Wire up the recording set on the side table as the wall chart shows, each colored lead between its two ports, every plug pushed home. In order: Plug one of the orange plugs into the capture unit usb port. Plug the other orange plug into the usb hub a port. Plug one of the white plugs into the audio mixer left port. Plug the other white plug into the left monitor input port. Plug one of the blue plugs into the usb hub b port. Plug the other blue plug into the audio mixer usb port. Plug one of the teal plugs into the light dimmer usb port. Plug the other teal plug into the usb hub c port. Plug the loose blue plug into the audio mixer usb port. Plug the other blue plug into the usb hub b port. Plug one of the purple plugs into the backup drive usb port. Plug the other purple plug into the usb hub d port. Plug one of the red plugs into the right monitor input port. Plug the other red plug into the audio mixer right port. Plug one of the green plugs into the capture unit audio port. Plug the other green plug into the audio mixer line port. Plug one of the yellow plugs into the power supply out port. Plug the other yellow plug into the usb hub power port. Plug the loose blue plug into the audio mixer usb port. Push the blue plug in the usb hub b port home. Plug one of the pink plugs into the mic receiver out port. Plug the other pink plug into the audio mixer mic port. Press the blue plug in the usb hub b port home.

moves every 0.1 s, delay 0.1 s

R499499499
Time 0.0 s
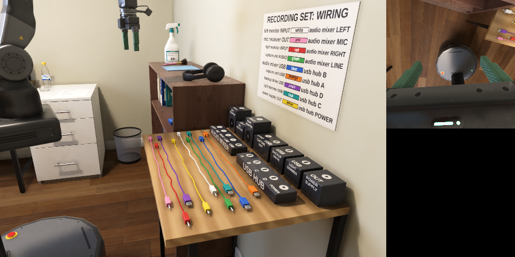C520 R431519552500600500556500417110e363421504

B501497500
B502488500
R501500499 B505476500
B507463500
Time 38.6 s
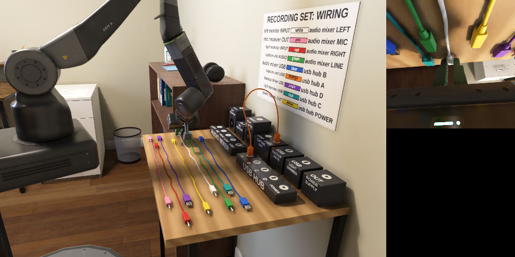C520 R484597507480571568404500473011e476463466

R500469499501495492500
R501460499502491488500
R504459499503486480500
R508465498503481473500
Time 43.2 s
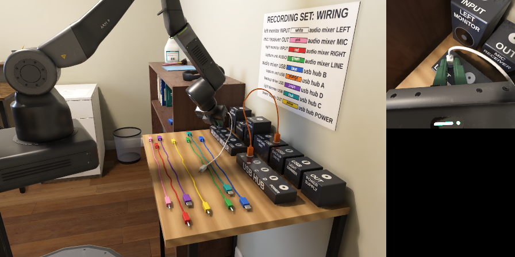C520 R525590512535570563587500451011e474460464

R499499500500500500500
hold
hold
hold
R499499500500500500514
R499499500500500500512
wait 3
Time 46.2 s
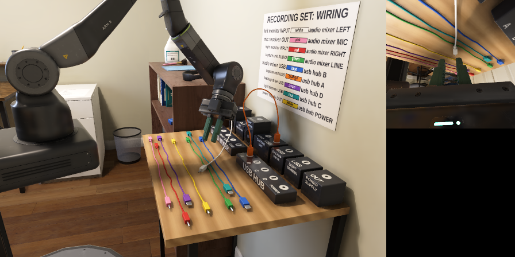C520 R512583447470579447587500450020e473461469

R500512492491500505500
R499507498495500502500
hold
hold
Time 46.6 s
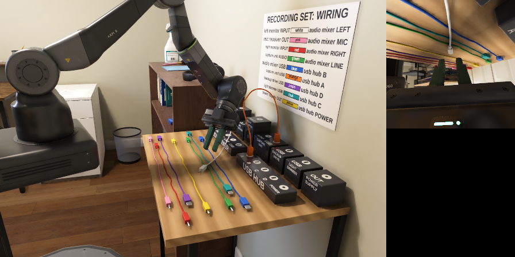C520 R512587443465571439587500451020e479471471

hold
R497504496
R494510491
R491517485
R489520482
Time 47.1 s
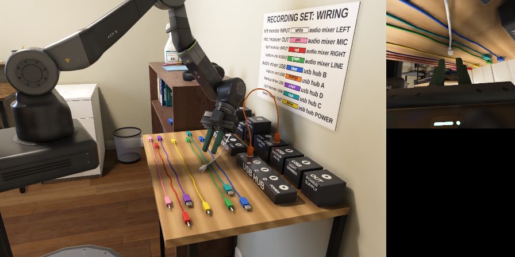C520 R511589442465571439587500451020e480472471

R490518484
R492513489
R496506494
hold
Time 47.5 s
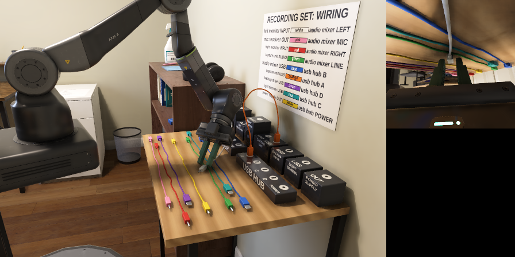C520 R507597435465571439587500451020e483475469

hold
R499499500500500500480
hold
hold
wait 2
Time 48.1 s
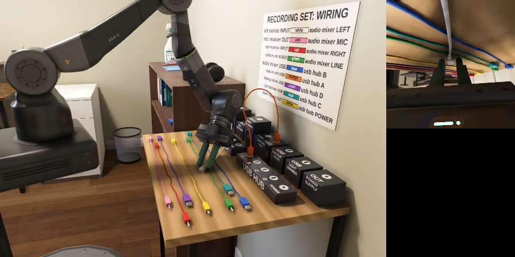C520 R507597435465571439587500450020e483476468

hold
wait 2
R499493500501500499500
R499484500502500499500
R498470502505500497500
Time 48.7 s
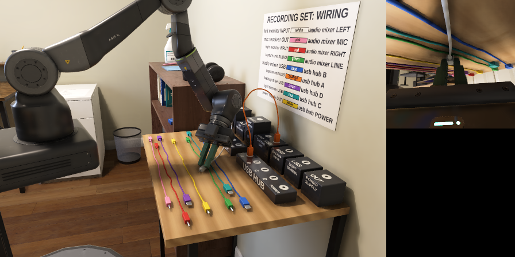C520 R507596435465571439587500451011e482475468

R498459507508500496500
R495454520512500493500
R493457534516501491500
R491463547519500490500
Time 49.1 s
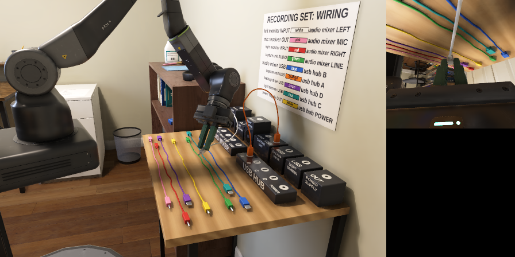C520 R507581438470580448587500451011e472458465

R490468554520500489500
R489470557521500488500
R489471557522501488500
R490471557522501489500
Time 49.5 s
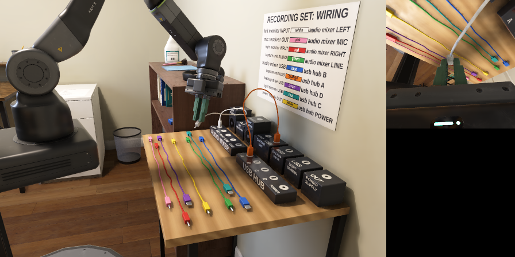C520 R503567460485595473587499451011e453441464

R493472557522500488500
R501474558523500487500
R510477558524500487500
R524483555524500488500
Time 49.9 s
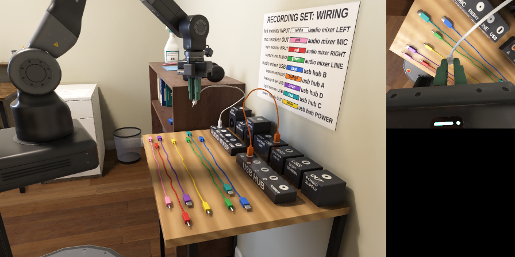C520 R501555485503600504587499450011e437431461

R535490550523500488500
R546497543521500488500
R553503536519500489500
R557506530517500490500
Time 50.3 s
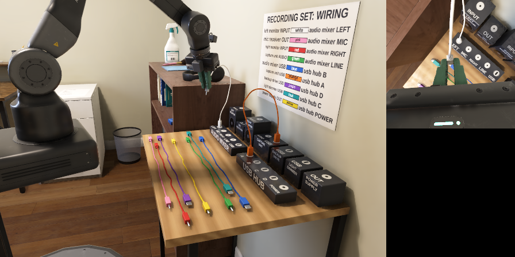C520 R514550506520591535587500450011e439432462

R558509526516500491500
R555511524514500492500
R549515521513500493500
R534523514509500495500
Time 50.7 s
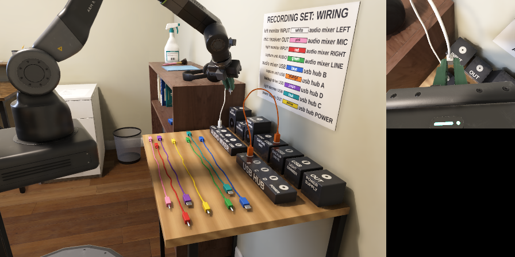C520 R538554518531578554587500450011e455443466

R520530507506500496500
R508527503
R503520501
R500510500
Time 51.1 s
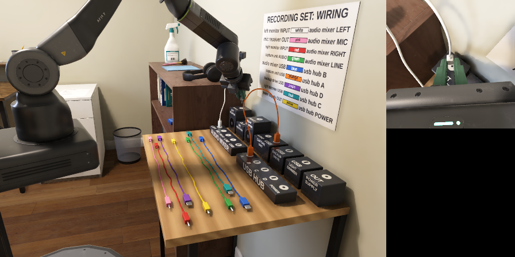C520 R548564522535571562587500451011e466453467

hold
hold
hold
R499501499
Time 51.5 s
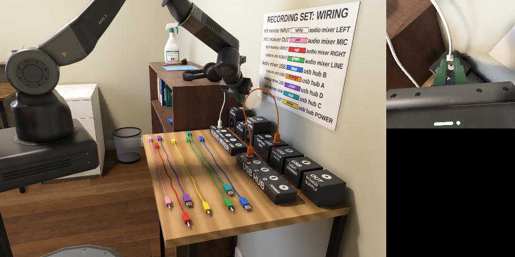C520 R549567522535571562587500451011e468455468

R499503499
R499504499
R499505499
R499505500
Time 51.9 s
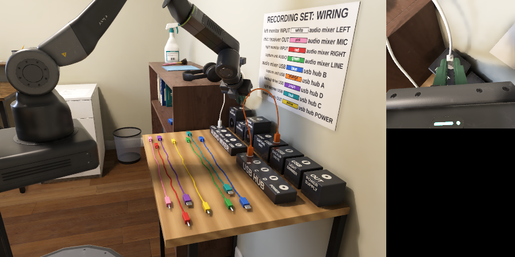C520 R549568522535571562587500451011e468456468

R499506500
R499507500
R499507500
R499507500
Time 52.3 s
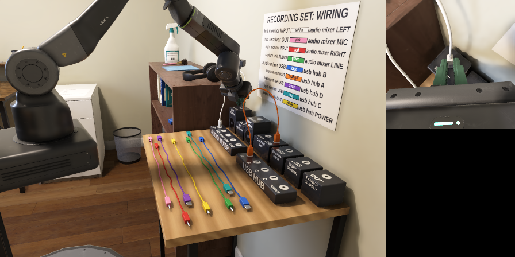C520 R548570522535570562587500451011e469457468

R499509500
R499510500
R499510500
R499511500
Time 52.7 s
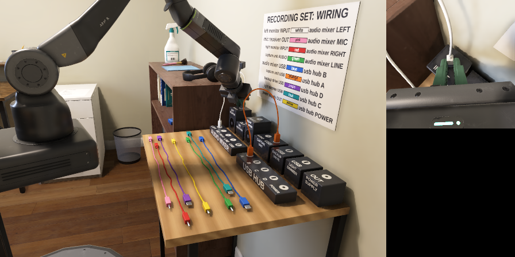C520 R548572522535570562587500451011e470458468

R500500500500500500500
R500500500499500501500
hold
R499500500
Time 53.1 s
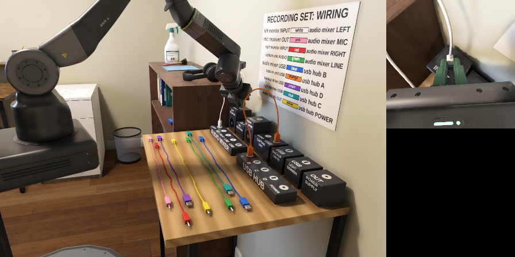C520 R548572522535570562587501451011e470458468

hold
hold
R499500500499500500515
R499500500499500500512
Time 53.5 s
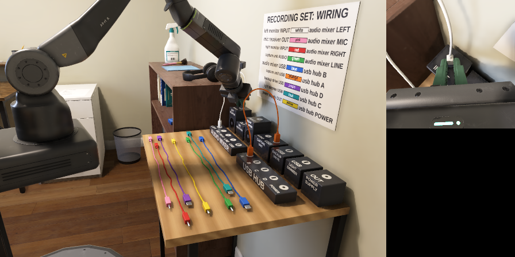C520 R548572522535570562587500451011e470458468

hold
hold
hold
R497495496
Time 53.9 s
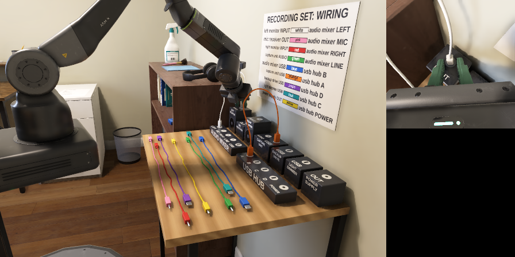C520 R548572522535570562587500451023e470458468

R494489491
R488479482499500500500
R481471473498500500500
R470468467494499499500
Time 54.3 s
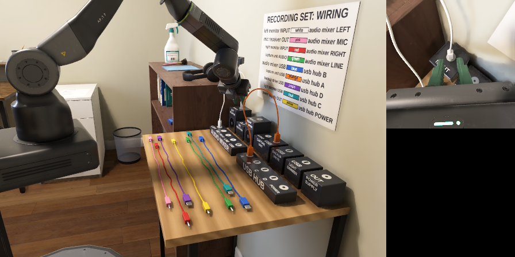C520 R545566517535571561587500451023e467453466

R459472464488498499500
R450479464482496499500
R448486463478495498500
R452493458475493499500
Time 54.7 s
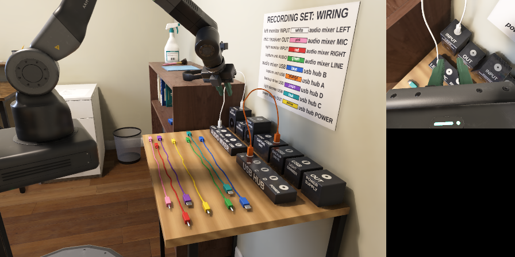C520 R527555501534581548589489455023e451438459

R459498451473493500500
R472505443473493500500
R485510439473492500500
R498516437474492502500
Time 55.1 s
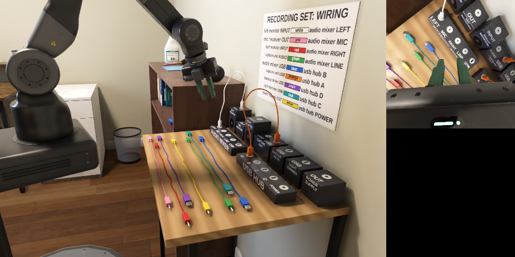C520 R512555480531593518593475472023e437429457

R507520438476493502500
R513522438477493503500
R515522439477493503500
R516522439478494504500
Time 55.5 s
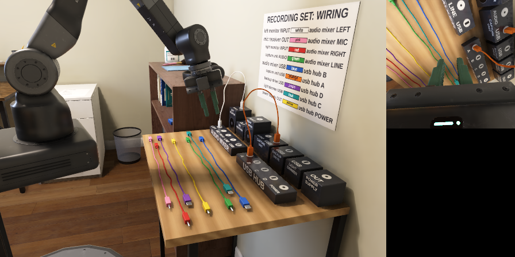C520 R516564454527596489596473492023e444433455

R515523439478494504500
R515523439478494505500
R515522440478494505500
R516522440479494505500
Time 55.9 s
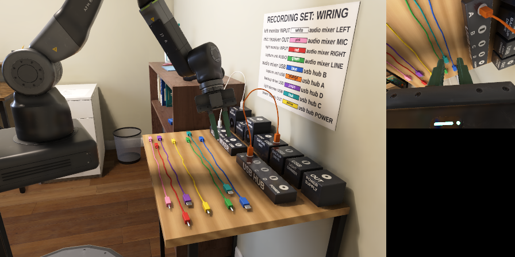C520 R522573428522590462598480508023e460442450

R515522441479494506500
R512521449481495506500
R510519461483496505500
R506516477487497504500
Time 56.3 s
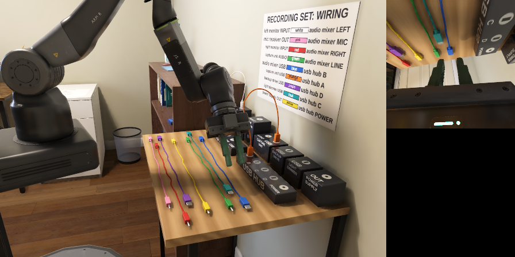C520 R528582405518578440598493520023e475454443

R502513491490497503500
R500507498494498502500
hold
hold
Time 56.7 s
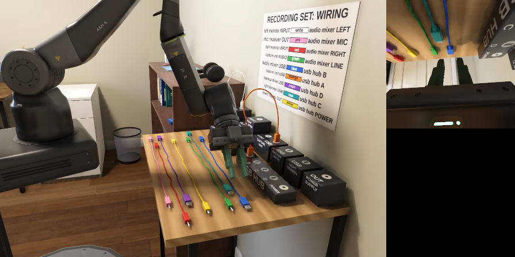C520 R529587401517571431597500524023e482463442

hold
R500504495
R501510490
R502517483
R503520480
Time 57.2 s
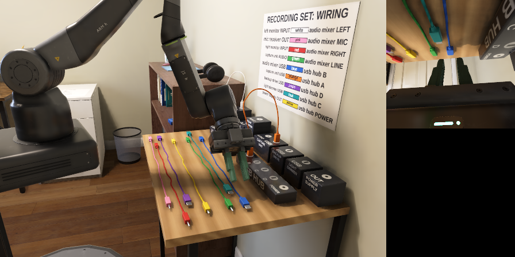C520 R530589399516571431597500523023e483465440

R503517482
R503512488
R501506494
hold
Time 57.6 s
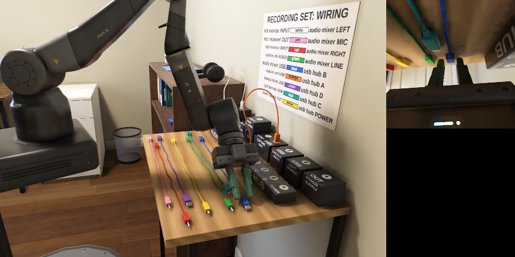C520 R531597392516571431597500523023e487471434

hold
R498499500500500500477
hold
hold
hold
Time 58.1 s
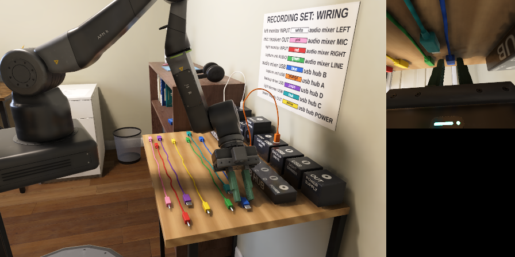C520 R531597391516571431597500524023e488472433

hold
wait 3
R499492501501500500500
R499483501502500500500
R500469501506500501500
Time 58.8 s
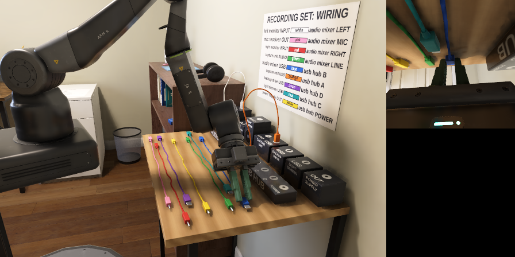C520 R531596391516571432597500524015e487471433

R500460503510501503500
R502459509516501505500
R505466516522500507500
R508476521527500508500
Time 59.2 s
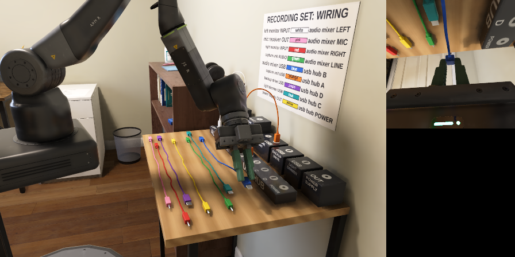C520 R532582393513581443597501523015e477457434

R508484525529500508500
R509489528531500508500
R510490532534499509500
R512491536536499510500
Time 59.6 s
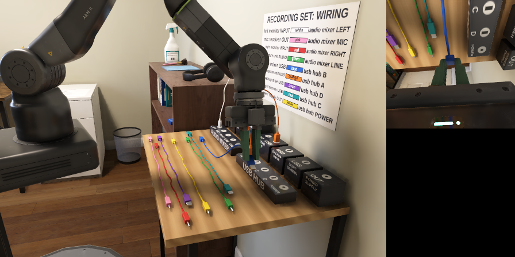C520 R536574403503598480597501524015e472451431

R513493538537499510500
R514496539537500509500
R514500539537500509500
R512504536533500508500
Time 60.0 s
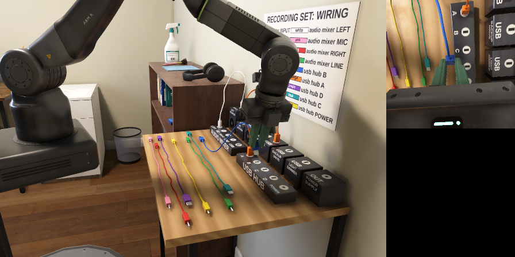C520 R542571418491594532597501525015e478458423

R510508530526500507500
R506515522518500505500
R503527514511500503500
R500531507506500502500
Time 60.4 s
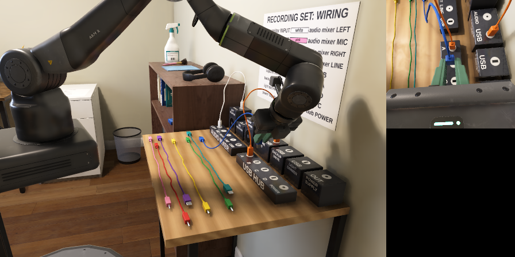C520 R547574431482574565596500526015e487473418

R499525502
R498514500
R498505500
hold
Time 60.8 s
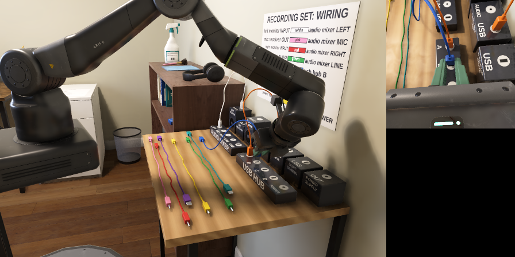C520 R548585433481570569596500526015e491482417

hold
hold
hold
hold
R499501500
